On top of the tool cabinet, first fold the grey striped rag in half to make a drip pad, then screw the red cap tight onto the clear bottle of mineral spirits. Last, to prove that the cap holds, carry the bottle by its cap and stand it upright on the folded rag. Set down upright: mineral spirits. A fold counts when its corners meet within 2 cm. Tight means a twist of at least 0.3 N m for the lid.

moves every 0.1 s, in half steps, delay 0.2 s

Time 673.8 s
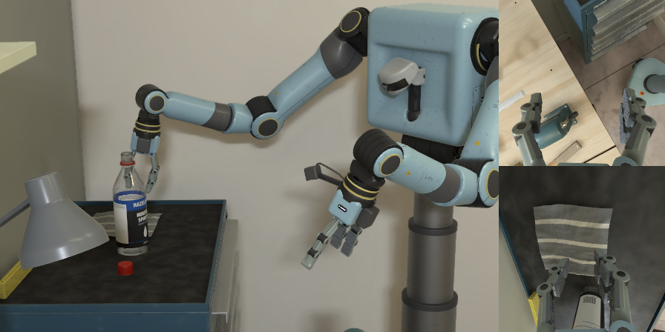C516 R428661760483598500598517498038e507621794 L532645604461590517555509583104e609623644

hold
R502500500500500500500
hold
hold
hold
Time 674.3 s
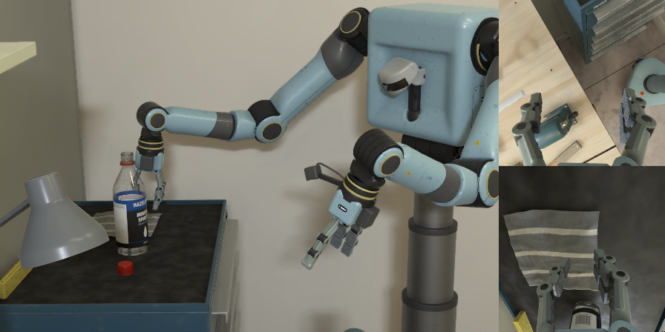C516 R431670761488599501599512493038e509623793 L532645604461590517555509583104e609623644

hold
R500496502
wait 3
R508512492499500496496
R515524483500502492492
R520536478499502487500
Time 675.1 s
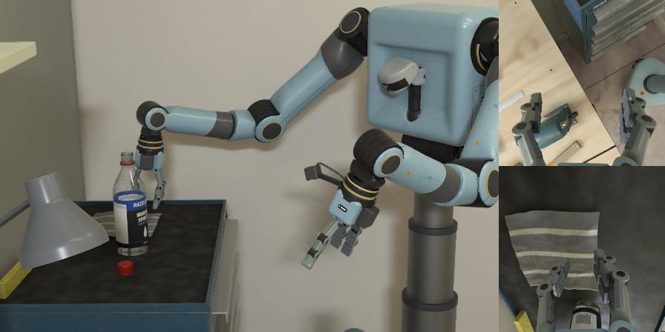C516 R431669761488599501599512493038e509623793 L532645604461590517555509583104e609623644

R520538478499500487500
R514536485
R508530494
R504526499500500498500
R502522500
